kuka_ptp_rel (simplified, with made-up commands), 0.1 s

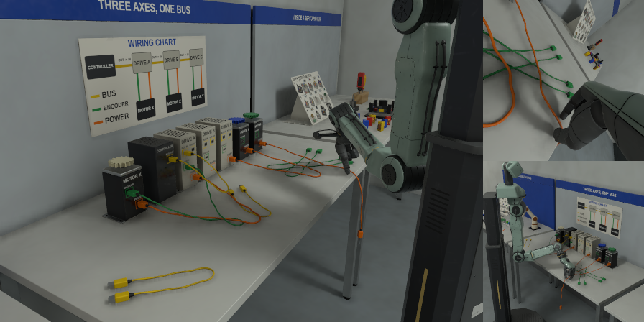R joints 12 -7 119 -29 -84 22, 453 -176 22, -17 -18 -97, 73 -68 0, 10, tips 20 35 148, 21 77 150, 8 52 90, -13 49 80. Torso joints 674. Base. Camera -560 838 521, 83 -45 -32, -48 -88 0

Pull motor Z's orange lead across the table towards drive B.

GRIP(7.1)
SET_thumb({thumb_x 0.4, thumb_y 3.3, thumb_z 0.1})
SET_index({index_x 0.6, index_y -3.0, index_z 0.3})
